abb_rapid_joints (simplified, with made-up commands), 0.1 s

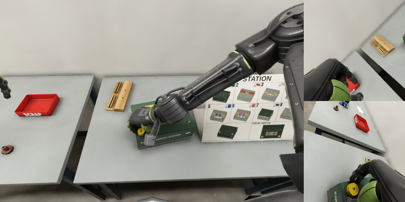R joints 108 27 -134 124 34 -33 80, 384 -30 120, 1 -1 -100, 63 78 0, 35, tips 15 22 124, 24 71 125, 6 72 125, -10 40 65, -21 40 59. L joints 110 82 -90 117 91 -71 17, 433 331 334, 0 1 -100, -94 34 0, 11, tips 15 -29 124, 15 -65 126, 6 -44 74, -10 -40 66, -21 -39 59. Torso joints 463. Base. Camera 99 -14 629, 64 -13 -76, -20 -98 0
T_ROB_R: MoveAbsJ [107.9,27.1,-133.7,124.4,34.4,-33.1,79.6], v10, fine, tool0;
T_ROB_R: g_MoveTo 34.6;
T_ROB_R: Set_thumb [15.0,22.0,124.4];
T_ROB_R: Set_index [23.8,71.5,125.4];
T_ROB_R: Set_middle [6.3,71.8,124.8];
T_ROB_R: Set_ring [-10.2,40.1,65.2];
T_ROB_R: Set_little [-21.5,39.7,58.7];
T_ROB_L: MoveAbsJ [110.0,81.7,-90.0,116.8,90.8,-70.8,17.1], v10, fine, tool0;
T_ROB_L: g_MoveTo 10.8;
T_ROB_L: Set_thumb [15.4,-28.6,124.2];
T_ROB_L: Set_index [15.3,-65.2,125.7];
T_ROB_L: Set_middle [6.3,-43.6,74.2];
T_ROB_L: Set_ring [-10.1,-40.1,66.0];
T_ROB_L: Set_little [-21.4,-38.8,59.3];
Set_torso [463.1];
Set_base [0.0,0.0,0.0];

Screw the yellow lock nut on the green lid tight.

T_ROB_R: MoveAbsJ [111.8,24.9,-139.3,119.7,39.7,-16.8,64.9], v300, fine, tool0;
T_ROB_R: g_MoveTo 34.7;
T_ROB_R: Set_thumb [14.9,22.2,124.4];
T_ROB_R: Set_index [23.8,71.9,125.5];
T_ROB_R: Set_middle [6.2,72.3,124.7];
T_ROB_R: Set_ring [-10.2,40.2,65.8];
T_ROB_R: Set_little [-21.1,39.2,59.4];
T_ROB_L: MoveAbsJ [110.0,81.8,-90.0,116.8,90.7,-70.7,17.1], v10, fine, tool0;
T_ROB_L: g_MoveTo 10.4;
T_ROB_L: Set_thumb [15.4,-28.4,124.2];
T_ROB_L: Set_index [15.1,-65.3,125.7];
T_ROB_L: Set_middle [6.3,-43.5,74.1];
T_ROB_L: Set_ring [-10.2,-40.0,65.8];
T_ROB_L: Set_little [-20.7,-38.9,58.5];
Set_base [0.1,0.0,0.0];
